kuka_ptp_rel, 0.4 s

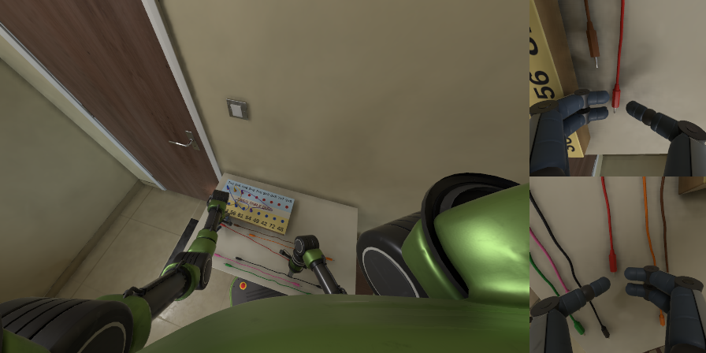R joints -6 -35 105 22 -93 43, 177 -183 39, 11 -9 -99, 76 -64 14, 17, tips 0 -18 130, 12 17 131, -12 17 131. L joints -15 12 59 -16 -106 -25, 447 152 21, 3 -2 -100, -77 64 -4, 21, tips 0 19 129, 12 -19 130, -12 -19 130. Torso joints 771. Base. Camera 99 -15 1003, 52 -12 -84, -22 -98 0

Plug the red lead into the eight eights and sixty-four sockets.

R: PTP_REL {A1 4.15, A2 6.34, A3 -9.56, A4 4.07, A5 -3.05, A6 -2.61}
R: GRIP(17.0)
L: PTP_REL {A1 -0.67, A2 2.99, A3 -7.04, A4 0.43, A5 2.23, A6 2.23}
L: GRIP(11.8)
L: SET_thumb({thumb_x 0.0, thumb_y -4.0, thumb_z 1.1})
L: SET_index({index_x 0.0, index_y 3.7, index_z 0.5})
L: SET_middle({middle_x 0.0, middle_y 3.7, middle_z 0.5})
